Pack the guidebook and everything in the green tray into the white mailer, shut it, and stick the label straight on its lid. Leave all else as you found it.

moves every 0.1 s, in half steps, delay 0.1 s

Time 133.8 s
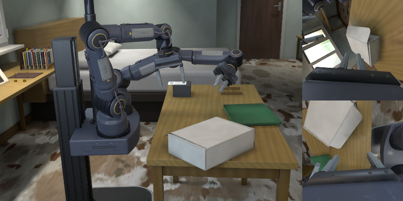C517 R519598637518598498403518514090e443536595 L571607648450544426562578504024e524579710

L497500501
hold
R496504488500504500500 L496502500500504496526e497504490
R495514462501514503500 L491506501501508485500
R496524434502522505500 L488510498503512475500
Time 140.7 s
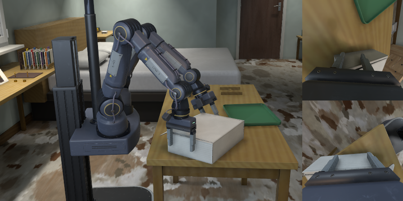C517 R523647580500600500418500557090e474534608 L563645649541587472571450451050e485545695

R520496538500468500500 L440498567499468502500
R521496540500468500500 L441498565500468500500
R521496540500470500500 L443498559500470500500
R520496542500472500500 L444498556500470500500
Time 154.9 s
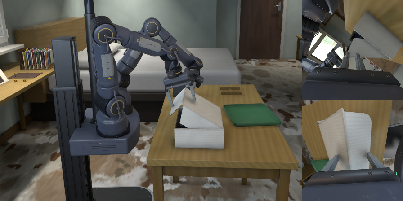C517 R530619633525597496404525513091e450532602 L545615679476539411587550499019e498543730

L550492481530512484481
L551502468529512481500
L551510457528512479500
L549518444526514476500
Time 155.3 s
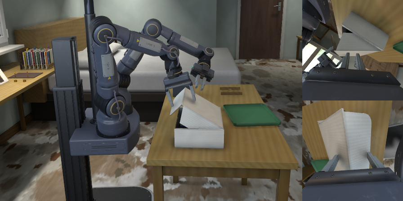C517 R530619633525597496404525513091e450532602 L555614675475558422591541501019e500545724

L548524433525514475500e519532430
L547530424525514475500e519538424
L546532421523514473500e518542426
L547532422522512472500
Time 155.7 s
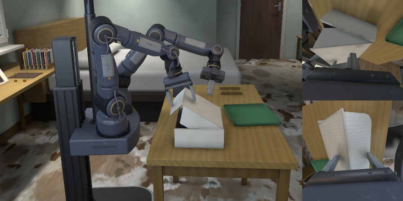C517 R530619632525597496404525513091e450532602 L567620659480577440597522496000e505554706

L546532421521512474500
L540534423520512476500
L533538425519512479500
R500498500 L518538436512508485500
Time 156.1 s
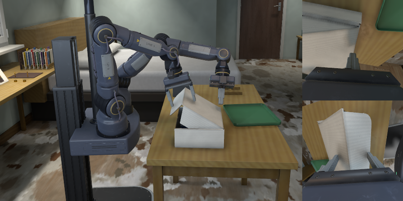C517 R530619632525597496404525513091e450532602 L576628642490589455599505488000e509567693

L504536450506504490500
L492536458
L485536462501500498500
L483536466
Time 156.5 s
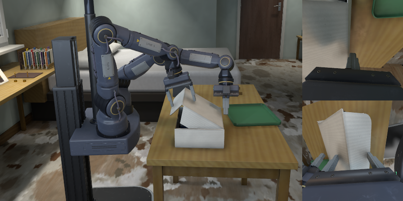C517 R530618632525597496404525513091e450532602 L577635633494591460599500485000e509572688

L486532471
L489518483
hold
hold
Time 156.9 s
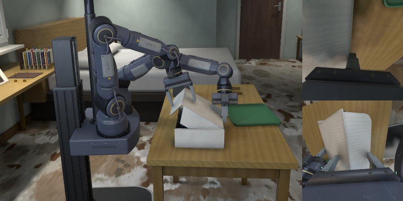C517 R530618632525597496404525513091e450532602 L575641627494591460599500486000e509575684

R509510499499502497500 L496502499
R519520496500502496500
R525524497500502500500
R527522496500500504500 L496502500
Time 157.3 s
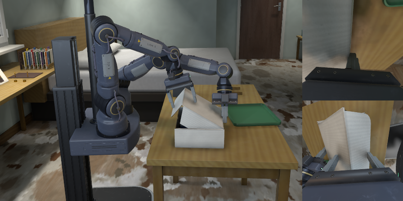C517 R532621632526597496404526514091e452532604 L575641626494591460599500486000e509575684

R527518497502500507500e537494532
R520516497e530496529
R511518498498500495500
R500520500497500486500
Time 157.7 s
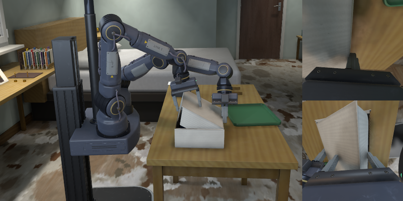C517 R537625631521598497403522515091e459531610 L575641626494591460599500486000e509575684

R496522500496500481500
R496520500498500482500
R493514502498500493500
R490508503500500504500
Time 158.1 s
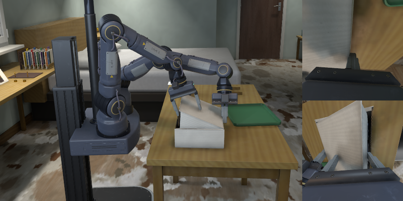C517 R536630631532595496406532514091e457531608 L575641626494591460599500486000e509575684

R489508502502500518500
R489508502503500527500
R491510501505500532500
R493516502505500532500
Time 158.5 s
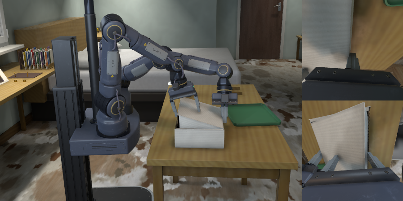C517 R535631632522597496404522514091e460531610 L575641626494591460599500486000e509575684

R492518503504500523500
R492516503503500514500
hold
R495504502
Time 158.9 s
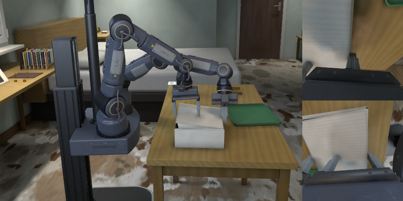C517 R534634632505600500401505515091e468531614 L575641626494591460599500486000e509575684

hold
hold
R495502502499500502500
R495506502500500504500
R493510502500500506500
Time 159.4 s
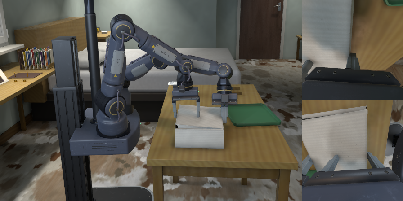C517 R534634632505600499401505515091e468531614 L575641626494591460599500486000e509575684

R493510502500500506500
R493508502500500504500
R495504502
hold
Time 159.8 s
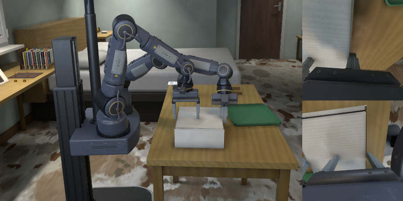C517 R533636632502600500401502515091e470532615 L575641626494591459599500486000e509575684

hold
R495480502 L502468516e499494504
R495456502501500503460 L505438532
R499432504499500502460 L496422554
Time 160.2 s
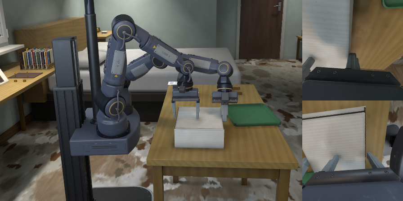C517 R532632632501600500401501515090e468532614 L575635629494591460599500486000e508573685

R499424502500500500460 L486428576
R497436501500500500500 L471452592
R497452501500500500460 L458474602
R499474502500500500460 L453486606e453428544
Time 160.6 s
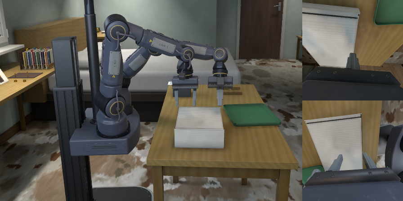C517 R532620632501600500401501515056e463531611 L571625645494591459599500486000e503560692

R499490502500500500460 L453488606
R497498501500500500465 L453488606
L453488604
L461490590e468464543
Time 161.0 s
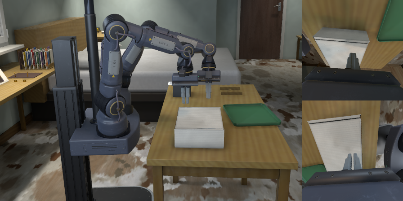C517 R532618632501600500401501515000e462531610 L562623667494591459599500486000e493546703

R499498502 L468492571
L482496536
hold
L499498502
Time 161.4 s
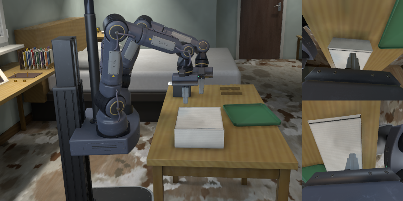C517 R532618632501600500401501515000e462531610 L556622679494591459599500486000e487539711

hold
hold
hold
B497501499
B487504495
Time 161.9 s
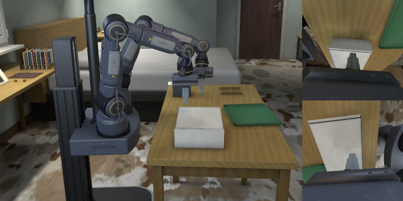C517 R532618632501600500401501515000e461531611 L556622679494591460599500486000e487539711

L496498500 B474508490
B460512484
L495496502501500498500 B450515480
B444517478
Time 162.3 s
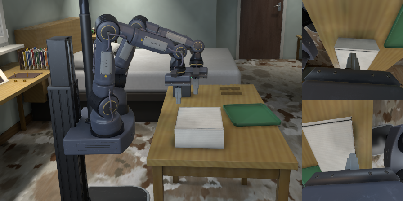C517 R521618632501600500402501517000e450531612 L547622678493591460599500483000e478539713

B440518476
B442517477
B448516479
B456514482
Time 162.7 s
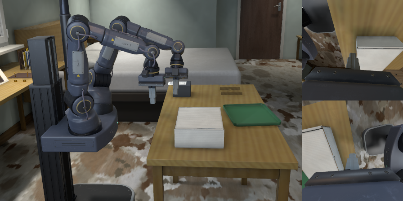C517 R490618635501600500403501525000e415531621 L518621679490591461597500476000e451539718

L502502501 B465510485
B479506491
hold
hold
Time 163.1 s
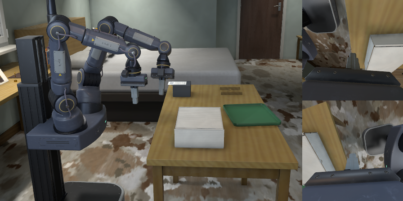C517 R476618636501600500404501528000e403531625 L506621679489591461596500472000e442539721

hold
hold
hold
R529498496500498496500 L498500527502496490525
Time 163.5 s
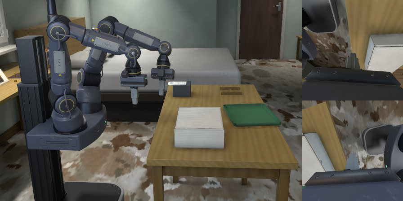C517 R476618636501600500404501528000e403531625 L506622679489591461596500472000e442539721

R568498490497496490500 L500504556502492479500
R593500487496496488500 L502504578503488471500
R606498485497494486500 L502504589505486465500e444468551
R610498482497494486500 L501504591505486465500e444472551
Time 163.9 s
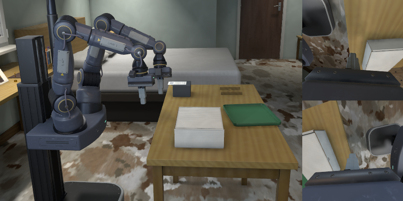C517 R491618634507600498404507526000e415532629 L507623691506592462596485478003e432533730

R612498481496494483500 L501504592505486465500
R610498481496494483500 L501504591507484466500
R612498481498494484500 L501504591507484466500
R612498481498494484500 L501502591505486465500
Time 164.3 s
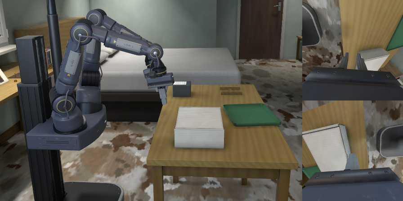C517 R515618630518598497404518521000e432538633 L507624711534589468591461488025e422529744

R612498483496494483500 L501502592506486464500
R610498482496494483500 L501500592506486464500
R608498482497494486500 L501500592505486465500
R589498485498494489500 L501498586506486468500
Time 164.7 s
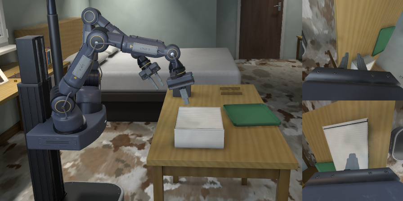C517 R537618627527596496405527516000e444546633 L507624728556579475581441494025e415529757

R570498491498496489500 L501498582506486468500
R542496492 L499496570504488474500
L497498559503490480500
L496498548505490482500
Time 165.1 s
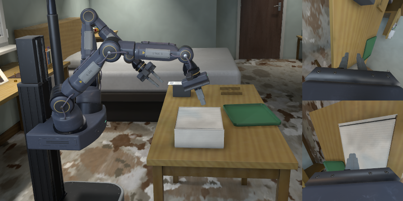C517 R552618624533594495407534513000e454556634 L508625745574565483566425499025e411531771

L496496548503490482500
L498496561502490477500
L496496578505488472500
L494498592504486467500
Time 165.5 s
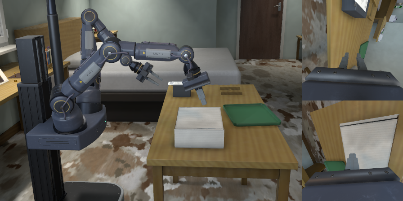C517 R552618624534594495407534513000e455556634 L508625758585552490553415502025e411533774

L493496596505486465500
L495496597506484464500
L496494593506484464500
L494496594506484464500e484580614
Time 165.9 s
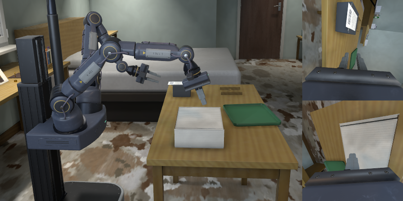C517 R552618624534594495407534513000e455556634 L507624778596529501529404503025e412542792

L492496593506486464500e473588610
R498498499 L494494583504486467500e475580587
L496496567503488475500e475570565
L496496544502492484500e477552543
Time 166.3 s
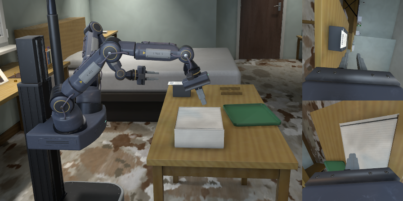C517 R552617624534594495407534513000e455556634 L506624795599507511507400501025e408555808

hold
L497498501
hold
hold
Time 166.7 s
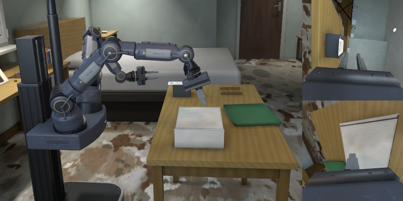C517 R552618624534594495407534513000e455556634 L506624801599500514500400501025e405561813

hold
hold
R498498495 L498496495
hold
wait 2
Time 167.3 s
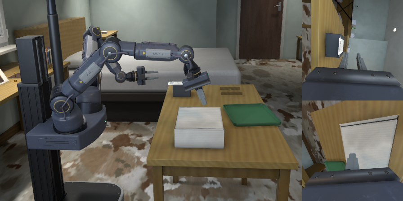C517 R552618624534594495407534513000e455556633 L506623800599500514500400501025e405561813

L508520501
L518542503e510570547
L526554506e509594555
L526556504
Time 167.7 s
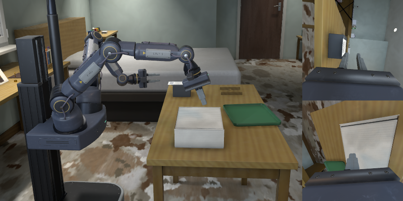C517 R552618624534594495407534513000e455556633 L509629801599500514500400501025e406568818

L532546501e517578534
L535532503e514566525
L536514506e516542515
L537502504e524520505
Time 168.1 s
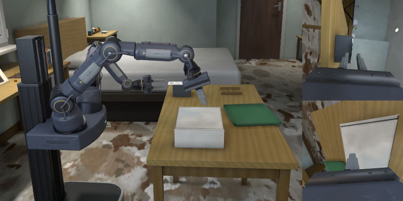C517 R552618624534594495407534513000e455556633 L517639802599500514500400501025e410587827

L537498504e527508502
L533498504e526506499
L520496503
hold
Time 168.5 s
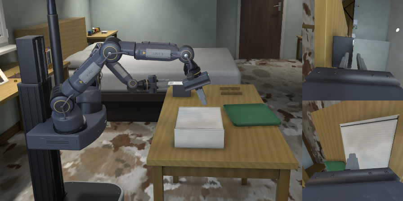C517 R552618624534594495407534513000e455556633 L524639803599500514500400500025e414588827

R498498499
L496498499501500498475
hold
hold
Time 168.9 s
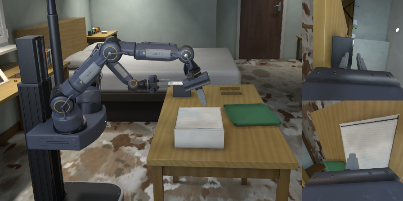C517 R553618624534594495407534513000e455556633 L524638803599500514500400500025e415589827

hold
hold
hold
hold
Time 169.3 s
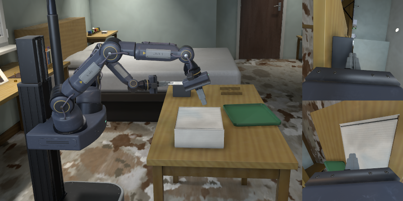C517 R553618624534594495407534513000e455556633 L524638803599500514500400500000e414589827

hold
L493472497
L489446496
L485428488
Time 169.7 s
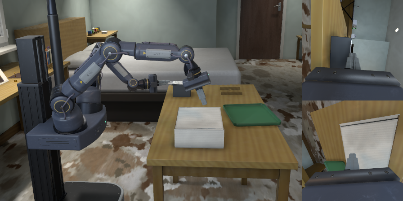C517 R553618624534594495407534513000e455556633 L523635803599500514500400500000e414587826

L488424480
L491410469
L494402455
L495400447
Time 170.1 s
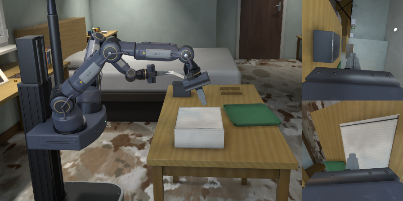C517 R553618624534594495407534513000e455556633 L521618798599500514500400500000e410570819

L495398442
L495404442e491392391
L497408441e490396372
L497424435e489424391
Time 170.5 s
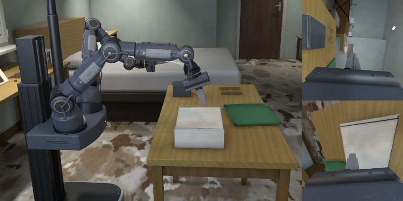C517 R553618624534594495407534513000e455556633 L521598786599500514500400501000e408547800

L500444429e487468450
L499454418e495488481
L500468401
L502484389
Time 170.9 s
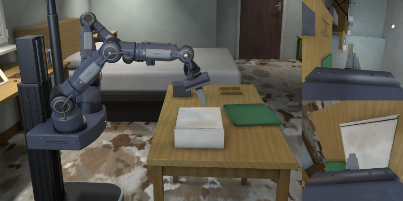C517 R552618624534594495407534513000e455556633 L521586767599500515500400501000e408536782

L504498384
L505508382500502500500
L504512386
L505516388
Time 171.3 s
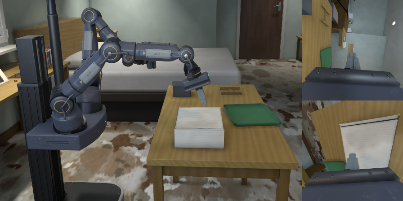C517 R553618624534594495407534513000e455556633 L523588743599500514500400500000e417528755

L507518387
L509524388501500503500
L511526388
L512528391
